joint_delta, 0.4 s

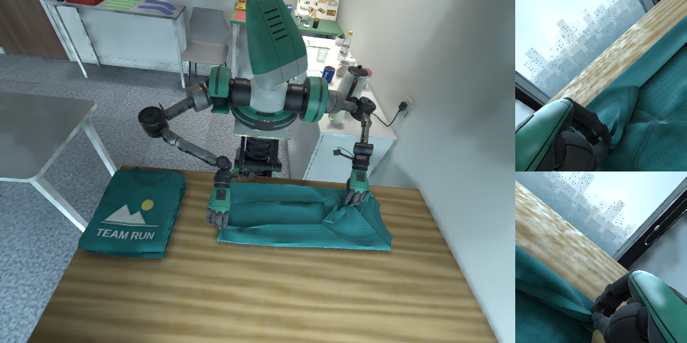R joints 88 54 -89 120 -162 68 -98, 587 -137 39, 37 -1 -93, 93 0 37, 0, tips 17 47 121, 22 57 126, 5 55 124, -12 50 122, -28 52 110. L joints -45 63 53 135 59 -45 20, 450 361 51, 24 -3 -97, -96 13 -24, 0, tips 16 -48 121, 24 -56 126, 4 -54 125, -13 -50 122, -28 -52 109. Torso joints 163. Base. Camera 989 -81 829, -64 6 -76, -2 99 10

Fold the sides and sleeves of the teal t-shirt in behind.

R499500499500499500501500t502519490i498482493m500493497r500500500l500500500 L394527578500501543534500t503481490i497517492m501507497r500500500l500500500 B500500500
